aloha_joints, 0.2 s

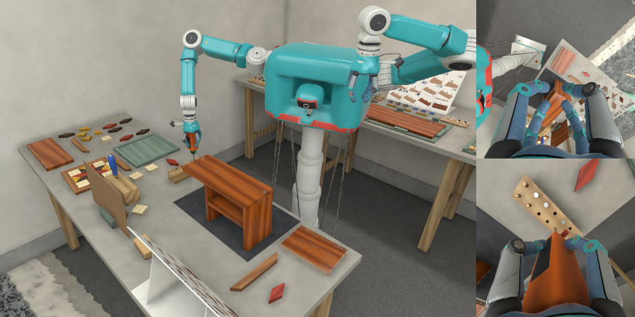R joints 59 102 -105 118 81 -42 -133, 254 -513 166, -1 1 -100, -96 29 1, 35, tips 0 -25 122, 27 0 122, 0 23 122, -22 0 122. L joints 113 71 -74 103 -57 104 125, 383 242 587, 1 0 -100, 44 90 0, 29, tips 0 21 123, 22 0 123, 0 -21 123, -22 0 123. Torso joints 637. Base. Camera 1391 413 967, -73 -43 -52, -50 87 -2
[1.970, 1.235, -1.284, 1.799, -1.001, 1.819, 2.189, 0.23, 0.000, 0.021, 0.123, 0.022, 0.000, 0.123, 0.000, -0.021, 0.123, -0.022, 0.000, 0.123, 1.026, 1.784, -1.837, 2.062, 1.411, -0.727, -2.320, 0.28, 0.000, -0.025, 0.122, 0.027, 0.000, 0.122, 0.000, 0.023, 0.122, -0.022, 0.000, 0.122, 0.637, 0.000, 0.000, 0.000]

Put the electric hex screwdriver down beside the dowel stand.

[1.970, 1.236, -1.284, 1.800, -1.001, 1.819, 2.189, 0.23, 0.000, 0.021, 0.123, 0.022, 0.000, 0.123, 0.000, -0.021, 0.123, -0.022, 0.000, 0.123, 1.020, 1.776, -1.838, 2.057, 1.403, -0.720, -2.314, 0.16, -0.001, 0.008, 0.100, -0.018, 0.000, 0.086, 0.000, -0.021, 0.083, 0.021, 0.000, 0.084, 0.637, 0.000, 0.000, 0.000]
